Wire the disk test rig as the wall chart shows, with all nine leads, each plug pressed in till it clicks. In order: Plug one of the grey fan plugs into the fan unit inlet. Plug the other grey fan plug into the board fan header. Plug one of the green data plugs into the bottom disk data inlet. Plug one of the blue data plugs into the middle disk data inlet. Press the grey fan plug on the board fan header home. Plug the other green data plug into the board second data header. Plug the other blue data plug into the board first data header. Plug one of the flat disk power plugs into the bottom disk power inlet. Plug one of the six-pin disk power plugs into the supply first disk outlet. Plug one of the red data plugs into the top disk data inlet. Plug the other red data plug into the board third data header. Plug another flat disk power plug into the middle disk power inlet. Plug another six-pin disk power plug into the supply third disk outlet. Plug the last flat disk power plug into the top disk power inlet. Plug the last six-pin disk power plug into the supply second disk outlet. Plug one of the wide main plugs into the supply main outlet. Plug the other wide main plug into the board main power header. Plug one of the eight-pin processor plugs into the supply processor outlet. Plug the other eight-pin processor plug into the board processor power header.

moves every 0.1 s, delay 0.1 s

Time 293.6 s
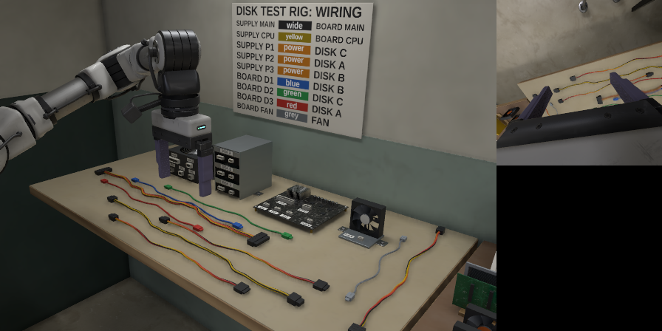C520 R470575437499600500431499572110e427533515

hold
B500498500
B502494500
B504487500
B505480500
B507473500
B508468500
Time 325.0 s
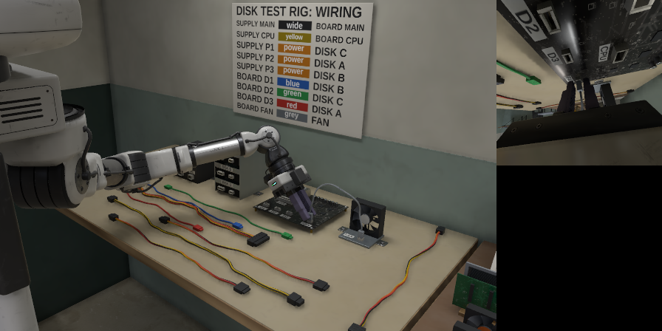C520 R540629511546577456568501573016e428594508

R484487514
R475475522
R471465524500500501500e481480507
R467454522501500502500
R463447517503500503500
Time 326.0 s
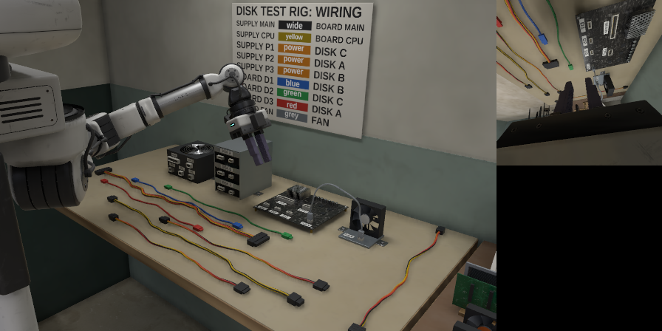C520 R505592522529592474568500574023e406567513

R446482504522500525500e480443494
R446487508522500526500e479428487
R444490511522500526500e481428482
R443494516522500526500e484443481
R443498520522500525500e487462484
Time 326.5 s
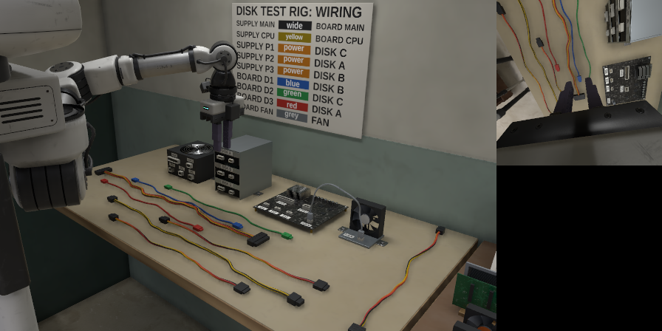C520 R478586526487599511567500574023e396537507

R442504526520499523500e486474486
R442509531519499522500e485482488
R445516538516500519500e485491491
R450523543514500516500e486499495
R458532547510500512500e491510501
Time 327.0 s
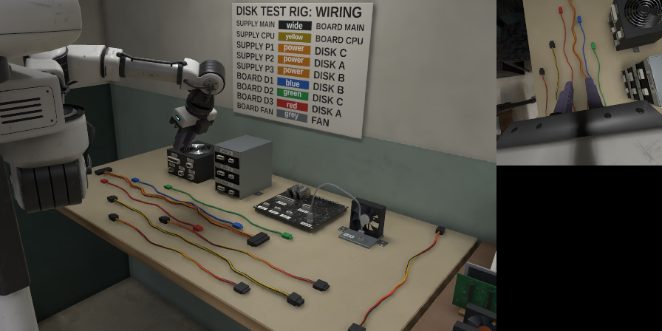C520 R450592543456581539567500574023e389529502

R467540548508500509500e497519507
R481548547506500506500e506527513
R493553544505500504500e514532516
R504552536e521534517
R509546528501501501500e520531514
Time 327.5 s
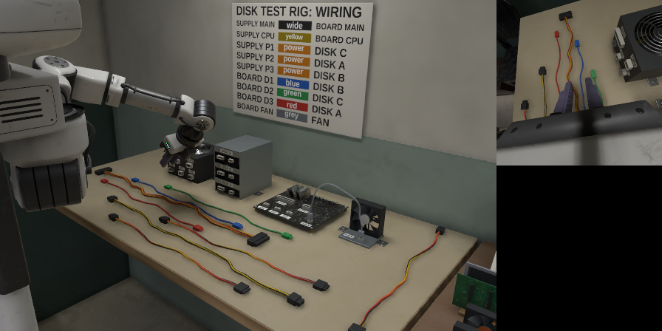C520 R441614565447571546566500575023e392542507

R510535518501501500500e516524510
R507526510
R505515504
hold
hold
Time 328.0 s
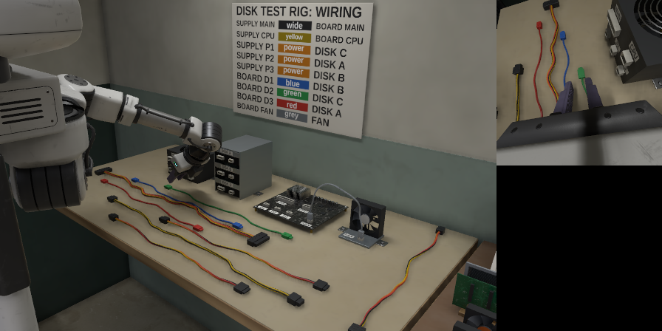C520 R444626570447571547567500575023e397549510

hold
hold
R500500500
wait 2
R495504505
R489508511
R484512515
R485515516500501500500
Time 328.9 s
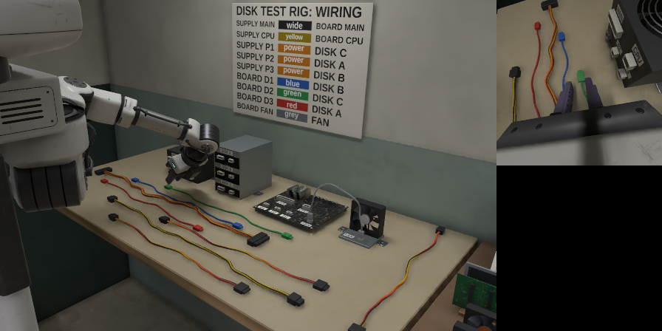C520 R441628573448571547567500575023e396551510

R488516513
R491515509
R495511505
R498508502
hold
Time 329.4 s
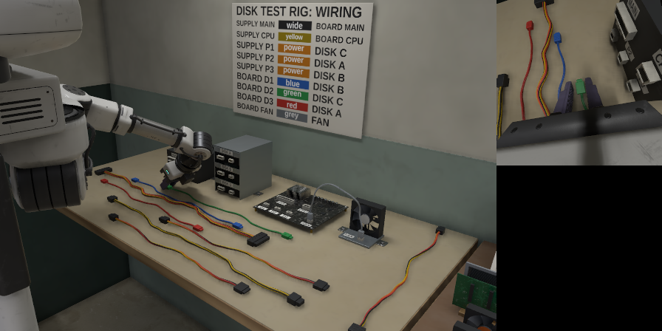C520 R437634578448571548567500574024e395555510

R500503500
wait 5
R500503500499500500476
hold
hold
hold
